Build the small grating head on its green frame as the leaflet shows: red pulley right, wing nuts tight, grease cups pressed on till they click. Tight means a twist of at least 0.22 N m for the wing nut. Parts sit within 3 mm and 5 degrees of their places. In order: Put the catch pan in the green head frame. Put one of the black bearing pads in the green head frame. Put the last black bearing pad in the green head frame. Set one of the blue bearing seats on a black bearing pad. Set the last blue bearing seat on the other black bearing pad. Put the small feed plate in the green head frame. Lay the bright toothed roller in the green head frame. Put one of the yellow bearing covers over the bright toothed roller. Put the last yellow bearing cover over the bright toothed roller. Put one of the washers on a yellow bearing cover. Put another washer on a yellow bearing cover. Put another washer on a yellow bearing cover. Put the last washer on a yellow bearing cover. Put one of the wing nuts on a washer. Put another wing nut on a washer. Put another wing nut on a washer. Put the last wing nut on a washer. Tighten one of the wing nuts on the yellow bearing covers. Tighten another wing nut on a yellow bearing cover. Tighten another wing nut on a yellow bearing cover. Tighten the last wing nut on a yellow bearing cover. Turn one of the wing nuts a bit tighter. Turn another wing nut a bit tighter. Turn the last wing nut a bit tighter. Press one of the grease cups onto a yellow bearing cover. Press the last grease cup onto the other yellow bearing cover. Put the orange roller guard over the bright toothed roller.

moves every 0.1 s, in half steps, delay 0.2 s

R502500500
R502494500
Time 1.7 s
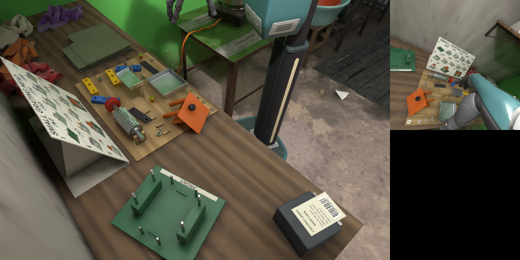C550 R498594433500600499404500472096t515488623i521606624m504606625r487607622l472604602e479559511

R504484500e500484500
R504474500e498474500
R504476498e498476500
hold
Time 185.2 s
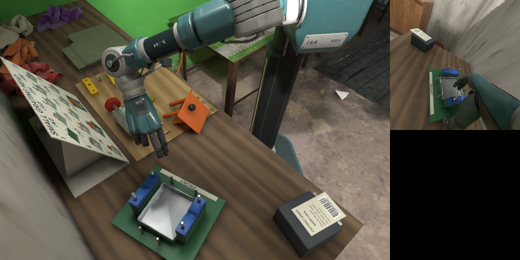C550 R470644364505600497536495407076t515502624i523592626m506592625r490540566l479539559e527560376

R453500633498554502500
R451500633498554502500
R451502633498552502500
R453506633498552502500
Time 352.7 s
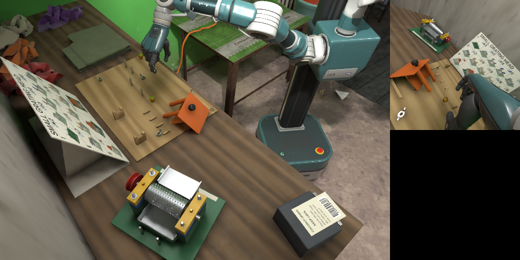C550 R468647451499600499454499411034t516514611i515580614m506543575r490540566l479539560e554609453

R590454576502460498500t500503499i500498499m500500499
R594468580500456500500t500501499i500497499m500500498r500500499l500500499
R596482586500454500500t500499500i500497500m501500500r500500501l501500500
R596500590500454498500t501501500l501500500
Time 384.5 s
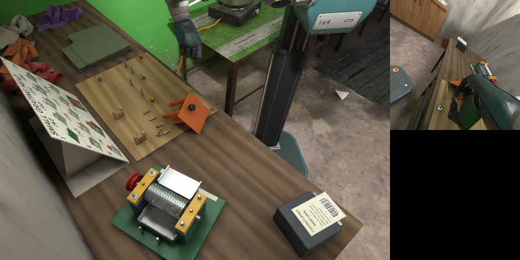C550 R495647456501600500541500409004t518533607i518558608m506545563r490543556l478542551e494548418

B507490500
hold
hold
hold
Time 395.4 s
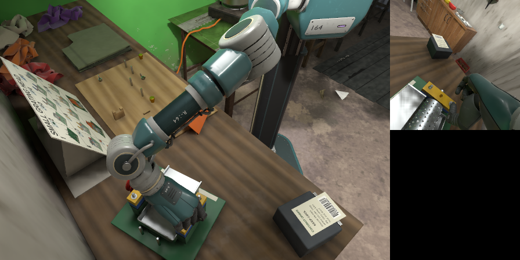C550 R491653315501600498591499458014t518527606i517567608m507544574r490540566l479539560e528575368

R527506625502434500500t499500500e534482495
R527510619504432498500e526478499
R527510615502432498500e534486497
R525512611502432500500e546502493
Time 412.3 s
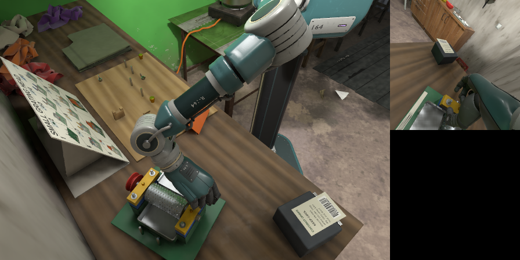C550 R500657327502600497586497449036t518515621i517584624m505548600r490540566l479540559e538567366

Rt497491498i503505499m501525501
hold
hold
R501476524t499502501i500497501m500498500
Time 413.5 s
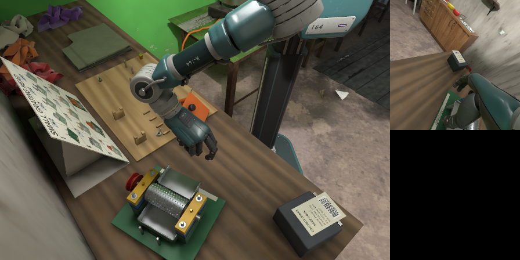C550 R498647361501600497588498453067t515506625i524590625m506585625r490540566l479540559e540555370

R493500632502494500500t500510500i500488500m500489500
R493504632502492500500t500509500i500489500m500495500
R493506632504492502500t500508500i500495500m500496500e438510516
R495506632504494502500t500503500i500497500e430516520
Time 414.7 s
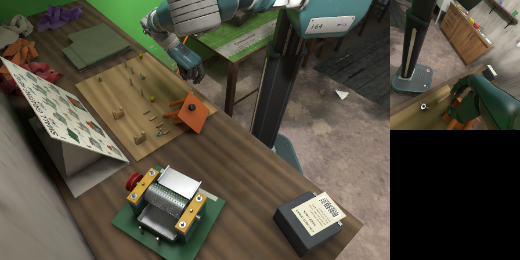C550 R493657443500600499594500465028t515525624i524568625m506567625r490540566l479540559e500565385

R501572522
R502542504
hold
hold
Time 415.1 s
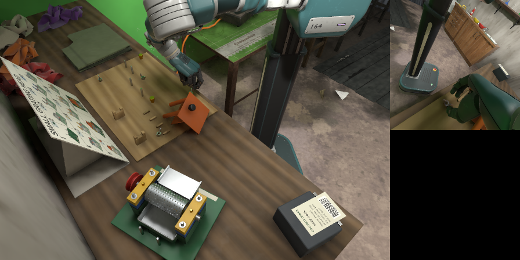C550 R492674452500600499594500467029t515525625i524568625m506568625r490540566l479539559e486574397

hold
R502514502500498500500
R502526502500494498500
R500528502
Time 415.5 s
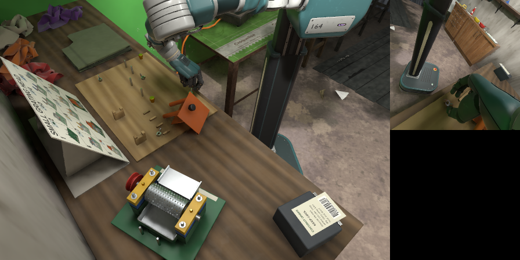C550 R492675452499600500595501467029t515525625i524568625m506568625r490540566l479539559e486575398

R502526502500496500500
R502522502
R502516502
R502508500
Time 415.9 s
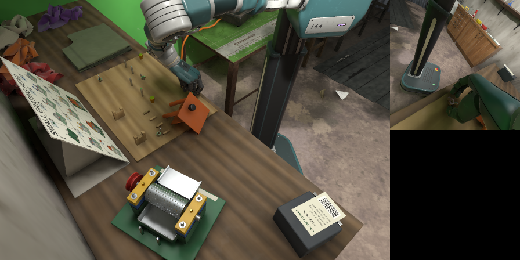C550 R492681452500600500596500471029t515525625i524568625m506568625r490540566l479539559e484577400

hold
R502500500t500500499
hold
Rt500505499i500497500m500498500
Ri500495500m500496500
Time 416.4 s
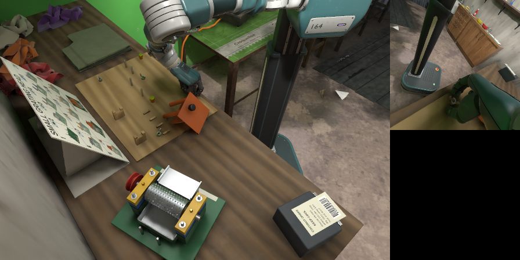C550 R492683452500600500596500471028t515525624i524568625m506568625r490540566l479539559e483578401

Rt500504500i500495500m500496500
Rt500503500i500495500m500496500
Ri500495500m500496500
Rt500503500i500495500m500496500
Ri500494499m500496500
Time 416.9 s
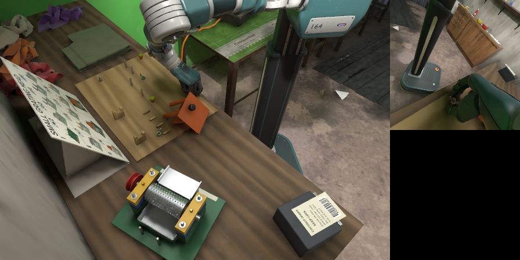C550 R492683452500600500596500471019t515530624i524563626m506564625r490540566l479539559e483578401

Rt500503500i500494499m500496500
Rt499503500i500495500m500495500
Rt499501500i500496500m500495500
Rt500499500i500496500m500501500
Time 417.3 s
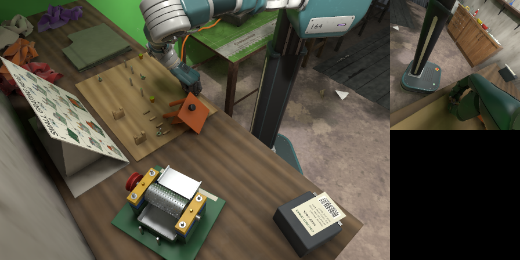C550 R492683452500600500596500471011t516532624i524556625m506560625r490540566l479539559e483578401

Rt500503499i499499499m500499499r500500499
Rt501509498i499499499m500497498r500500498l500500499
Rt501511497i499499499m500495498r500500497l501500497
Rt501507498m500496498r500500497
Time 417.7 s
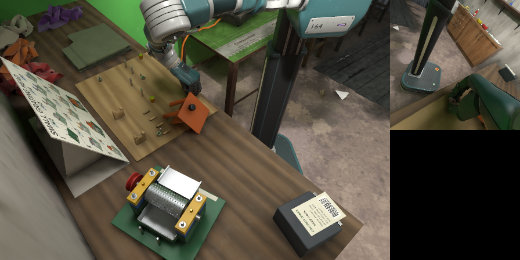C550 R492682452500600500596500471010t515531624i524553625m506558625r490540566l479539559e483578401

Ri499497499r500500497
Rr500500497l500500498
Rr500500497l500500498
hold
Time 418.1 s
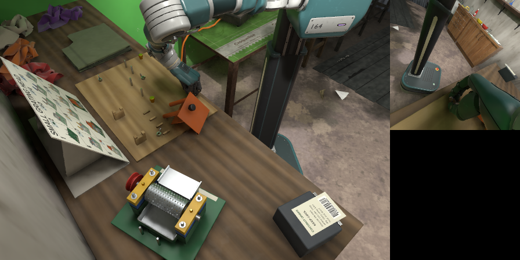C550 R492683452500600500596500471008t516534624i524554625m506558625r490540563l479540556e483578401

R502496502m500496499r500501497l500501498
R502476500
R502450500500502500500
R502420494500506500500
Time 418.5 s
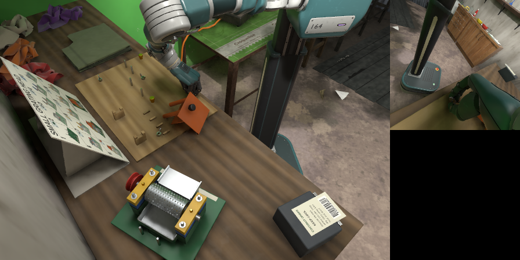C550 R492682452500600500596500471008t516534624i523554625m506558625r490540560l479540554e483578401

R498396484498510500500t500507498r500501499l500501499
R493388462498512500500t500508498m500495498
R488394440498514500500t500509498r500501498l500501498e561456448
R482414414498514500500i499497499e569460448
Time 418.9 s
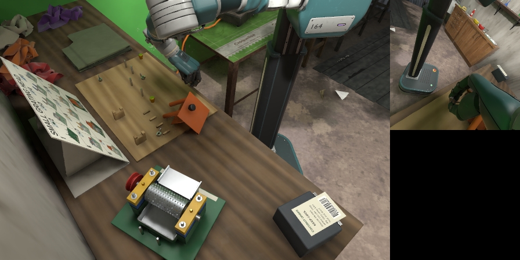C550 R492666450500600499594500467008t516534624i523554625m506558626r490541558l478541553e489571394

R475434397498516500500i499496499m499494498r499501499e569462454
R473452385498518500500m499494497r499501499
R473466381498518500500
R473476379496518500500e546450491
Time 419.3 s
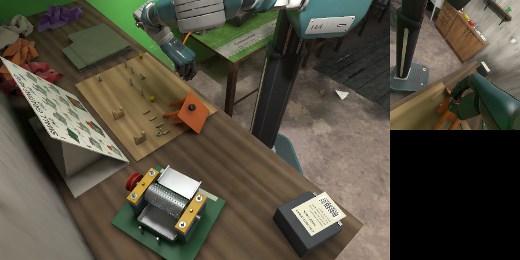C550 R488647433499600498590500457007t515534624i523554625m507558626r490542556l478542551e504562383

R471482377496518500500e536452499
R471488375496520500500
R471492373498520502500
R473496373496518502500
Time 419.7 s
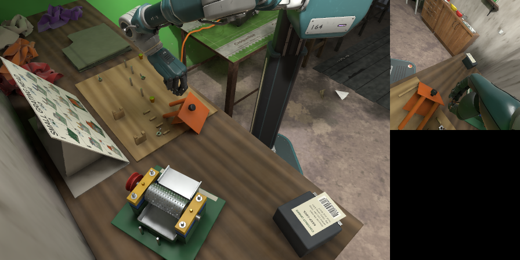C550 R482641407499600497584499446007t515534624i523554625m506558625r490543556l478542551e516552379

R473500373496516502500
R471504375496516502500
R471508375496516502500
R473518377498516500500
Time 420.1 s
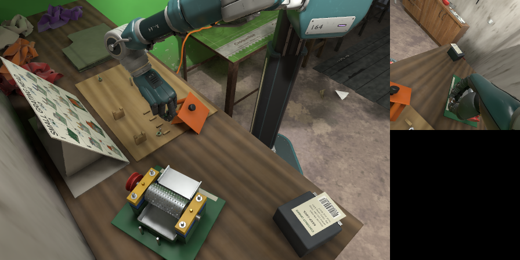C550 R476640379498600497576499435007t515534624i523554625m506558625r490543556l478542551e522552376

R475528385498514502500e492548486
R484542420496510502500e488556486
R493550458496506502500e484548492
R498534486
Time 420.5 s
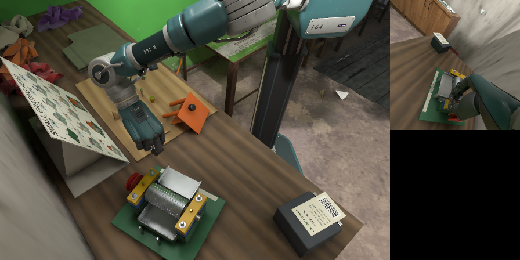C550 R469644353497600496569499427007t515534624i523553625m506558625r490543556l478542551e522559373

R500512498498502500500
R502500502
hold
Rt499510497i500497499
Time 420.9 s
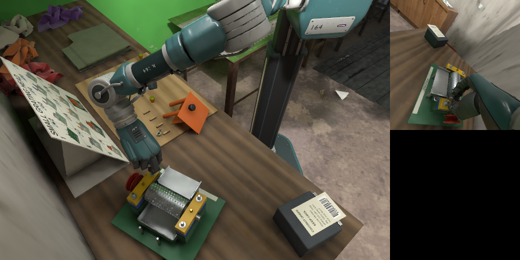C550 R468651347497600495567498426007t515534624i523553625m506558625r490543556l478542551e521564372

R502504500
R504508500
R504510502
R504508502
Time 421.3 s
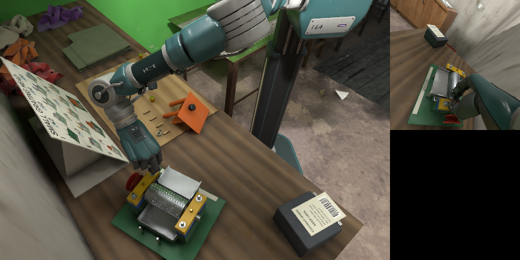C550 R468652347497600495567498425007t515534624i524553625m506558625r490543556l478542551e521565372

R502506502
R502504502
R502504502
R502506502
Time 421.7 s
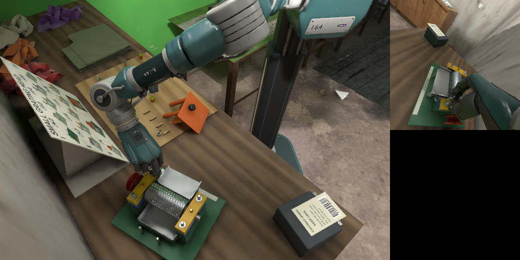C550 R468654347497600495567498425007t514534624i524553625m506558625r490543556l478542551e520566372

R502506502
R502506504
R502508504
R502498502
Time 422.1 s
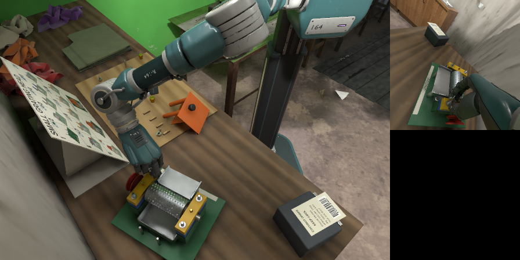C550 R468655347497600495567498425007t514534624i524553625m506558625r490543556l478542551e520567372

Rt502509497i499498499
R502498502
hold
hold
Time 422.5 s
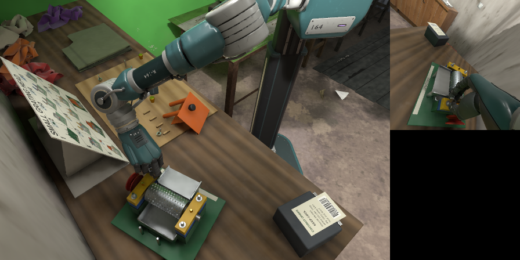C550 R468655347497600495567498425007t514534624i524553625m506558625r490543556l478542551e520567372

hold
hold
hold
hold
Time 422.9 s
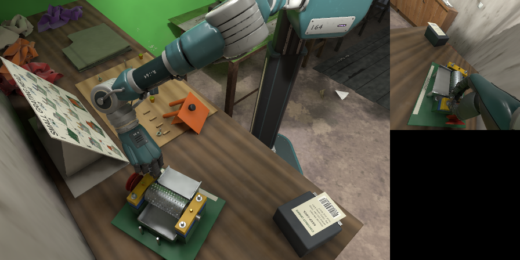C550 R468655347497600495567498425007t515535624i523554625m506558625r490543556l478542551e520567372

R504500502
hold
R504500504
hold
R502500504
R500500506
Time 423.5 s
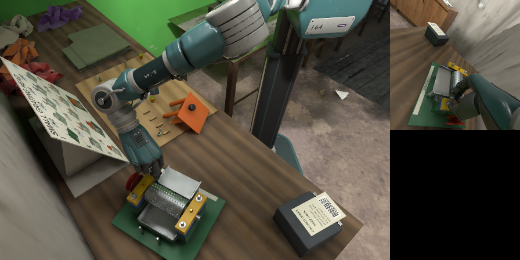C550 R469655347497600495567498425007t515535624i523554625m506558625r490543556l478542551e520567372

hold
R498500504
Rt500508498m500493497
R498498500
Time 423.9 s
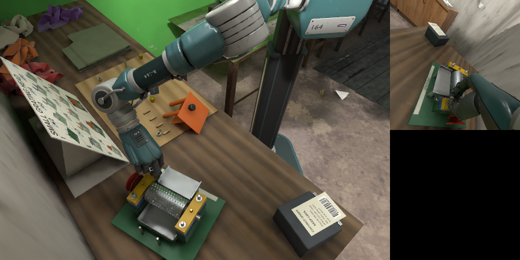C550 R469655347497600495567498425007t515535624i523554625m506558625r490543556l478542551e520567372

hold
R502498498
hold
R504498498
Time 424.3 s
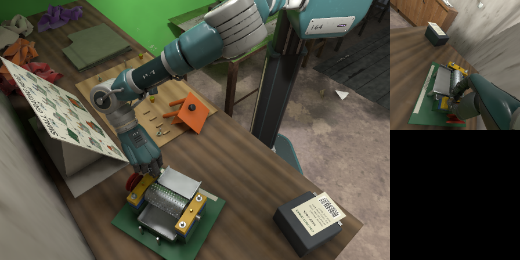C550 R468656347497600495567498425007t515534624i523554625m506558625r490543556l478542551e520567372

hold
R506498500
hold
R504498502
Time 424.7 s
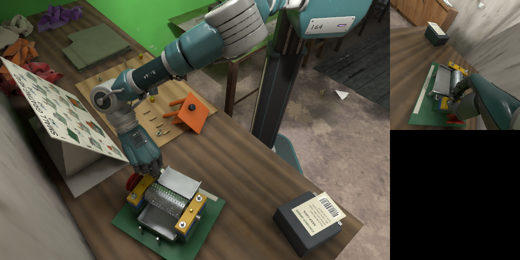C550 R468656347497600495567498425007t515534624i523553625m506558625r490543556l478542551e520567372

hold
hold
R502498502
R500500506498500500500
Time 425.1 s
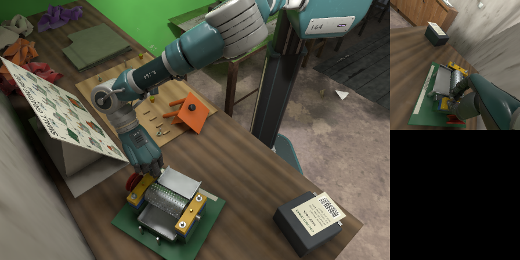C550 R468656347497600495567498425007t515534624i523553625m506557625r490543556l478542551e520567372

R500504506
R500506506
R502504504
R502502504
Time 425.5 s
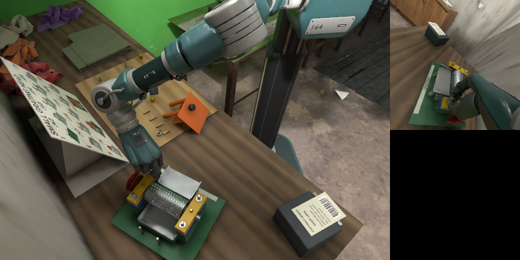C550 R468656347497600494567498425007t515534624i523553625m506558625r490543556l478542551e520567372

R502502504
R502502502
R500502502
hold
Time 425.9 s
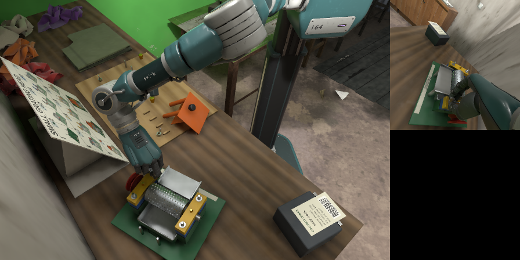C550 R468657347497600494567497425007t515534624i523553625m506558625r490543556l478542551e519568372

R502498502
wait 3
R500498504
hold
R500498504500502500500
R502498504500518500500
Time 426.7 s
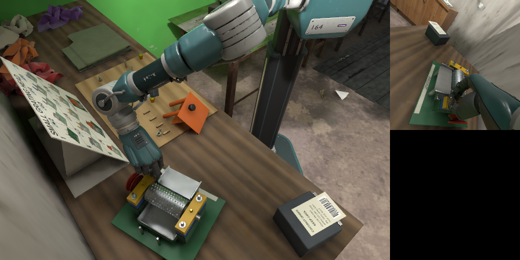C550 R468658347497600494567498425007t515534624i523554625m506558625r490543556l478542551e519568372

R502500502500542500500
R502500500500564500500
R502500500500578500500
R502500500500580502500t500507498i500498499
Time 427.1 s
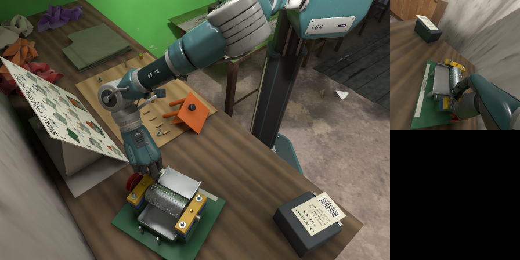C550 R468658347497600495550497413007t515535624i523553625m507559625r490543556l478542551e521566372

R502500500500578502500t499505499i500499500m499494498
R502500500500564502500r500500501
R500498502500548500500l501500501
R500500502500528500500t501506498
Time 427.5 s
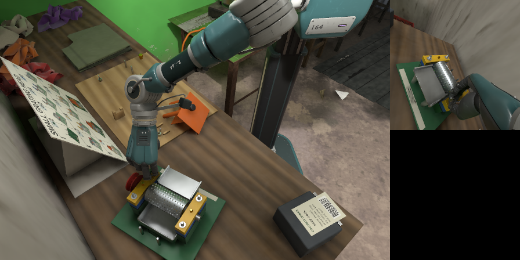C550 R468658347494600497494497400007t514534624i524553625m506559626r490543556l478542551e531560370

hold
Rt501508497m500493497
Ri499498499r500500499l500500499
hold
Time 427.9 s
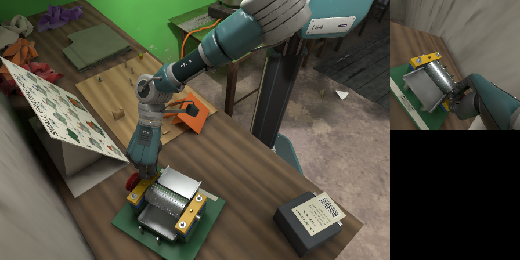C550 R468658347494600498477497403007t514534624i524553625m506559626r490542557l479542552e536558369

Rt500503500i500499500m500497499l500500499
Rt500499500i500501500m500501500r500500501l500500501
Rt500499500r500500501
Rt500498500i500502500m499502500
Rt500497500i500503500m499502500
Rt500495500i500506500m500505500
Ri501512500r500499504l500500501
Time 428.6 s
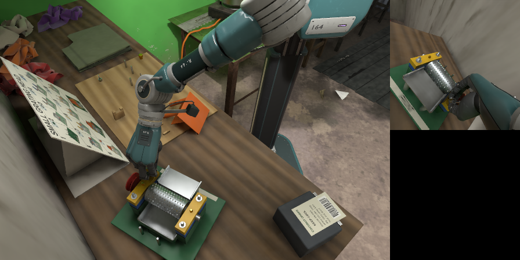C550 R468658347494600498477497403010t514533624i524554625m506560626r490542557l478542552e536558369

Ri500512499l501498505
Ri500506500l500498503
Ri499500500m500500499r500500502l500499502
R502492502t501500500r500500502l500500502
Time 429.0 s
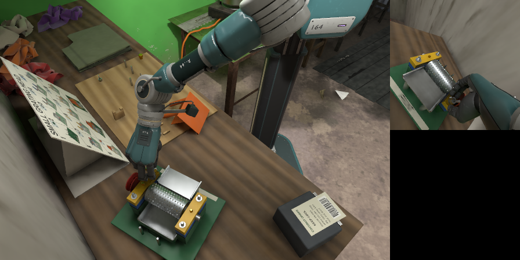C550 R468658347494600499477497403022t514528624i524565625m506565626r490541560l478541554e536558369

R502482502
R502470502r500500502
R504460502r500500502l500500502
R504468502r500500502
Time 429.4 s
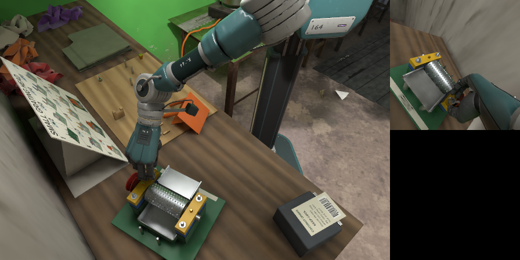C550 R468656347494600499477497403022t515528624i523565625m506565625r490541563l478540557e536557370

hold
Rr500499501l501499501
Rr500499501
R502498504t500497500i500503500m500503500
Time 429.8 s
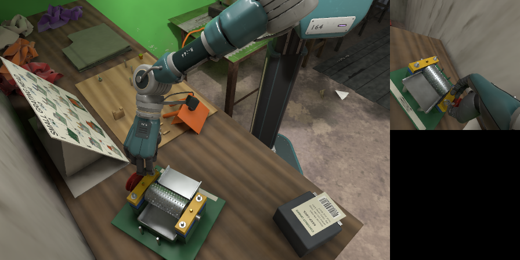C550 R468651347494600498477497403022t515528624i523565625m506565625r490541565l478540559e538553371

R499482522500490500500
R493464546500478500500
R484468582500462500500
R479484611500450498500
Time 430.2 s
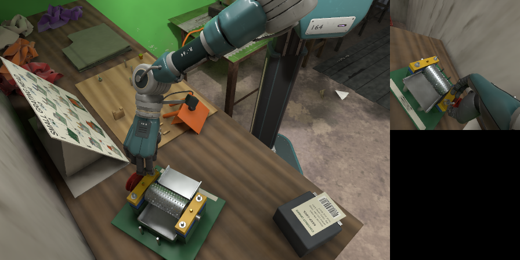C550 R468650348494600498480497402026t515526624i523567625m506567625r490540566l479539560e537553371

R475498621500442498500
R477502619502438498500
R481506613502436498500
R483508608502436498500
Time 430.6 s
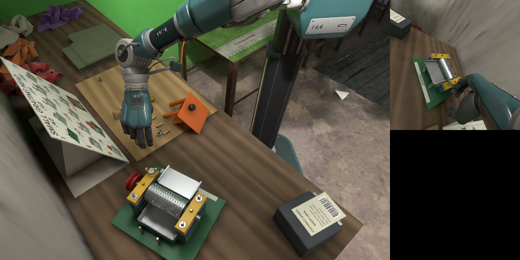C550 R464646369495600497514497401028t515525624i523568625m506568625r490540566l479539560e522551376

R481510605502436498500
R481512603502436498500
R480512599502438500500
R482512596502438500500
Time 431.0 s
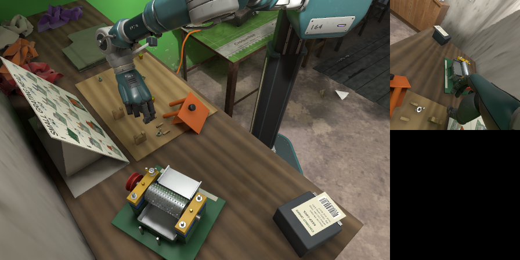C550 R459647392497600496558498418028t515525624i523568625m506568625r490540566l479539560e505558383

R484512594502438500500
R482512594502438500500
R482512594502436500500
R482514592502436500500
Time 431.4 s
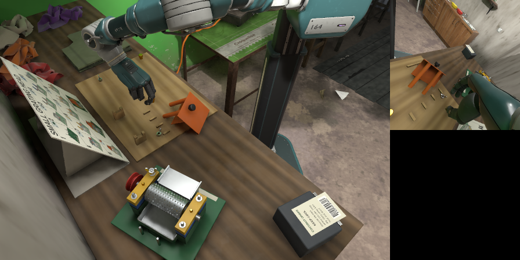C550 R455650412499600496588499453028t515525624i523568625m506568625r490540566l479539560e495565390

R482516594502438500500
R482516596502438502500
R482518598502438502500
R483520600502438502500
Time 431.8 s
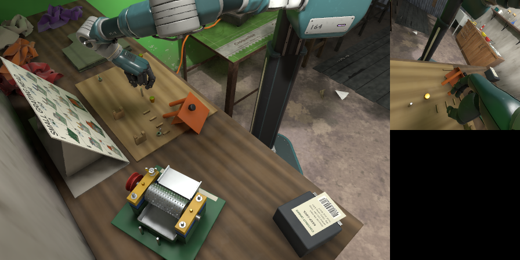C550 R451654432501600497600499498028t515525624i523568625m506568625r490540566l479539560e489572395

R481524605502438502500
R479528611502436502500
R479540613502438504500
R479552609502442504500
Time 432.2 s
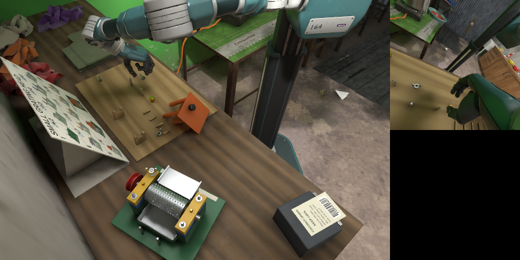C550 R446658454501600498590500543028t515525624i523568625m506568625r490540566l479539560e485576399

R486562580502456504500
R493564542502470502500
R498544514502484502500
hold
